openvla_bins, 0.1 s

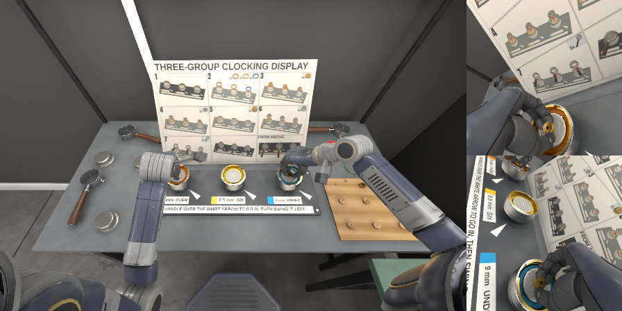R 202 63 692, 1 60 80, -80 -48 37, 11, tips 14 34 124, 24 60 125, 6 58 125, -10 40 60, -21 39 54. L -201 64 693, 0 60 80, 33 75 -57, 11, tips 15 -33 124, 25 -59 126, 6 -57 125, -10 -40 63, -21 -39 56. Base. Head 0 53. Camera 658, 0 -60 -80

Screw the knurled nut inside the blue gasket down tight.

128 128 128 128 150 157 0 128 128 128 128 128 128 128 128 128 128 128 128 128 128 127 128 128 128 128 148 154 0 128 128 128 128 128 128 128 128 128 128 128 128 128 128 127 128 128 128 128 128
